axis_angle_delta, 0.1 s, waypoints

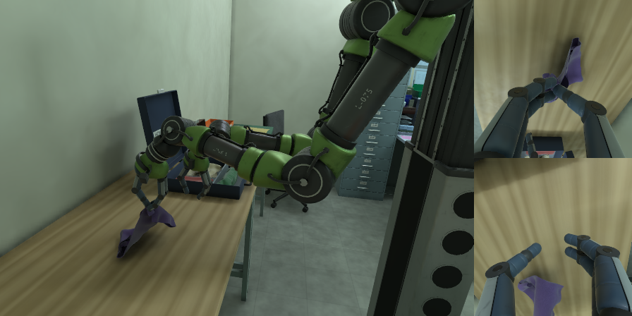R 576 -142 916, 8 -1 -100, -99 14 -8, 35, tips 0 -27 145, 12 26 147, -12 26 147. L 638 62 963, 9 -3 -100, 99 8 9, 0, tips 0 8 144, 12 -3 147, -12 -2 145. Base. Camera 291 768 1356, 14 -94 -31, -99 -16 5

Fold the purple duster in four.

right position: 0.0 0.0 0.0; gripper: 3.6; thumb: 0.0 -0.2 0.0; index: 0.0 0.1 0.0; middle: 0.0 0.0 0.0
left position: 0.1 0.1 2.8; rotation: 0.08 0.89 -0.44 1.6; thumb: 0.0 -2.8 -1.7; index: 0.0 2.5 -1.5; middle: 0.0 2.1 -1.2
base: 0.0 0.0 0.0
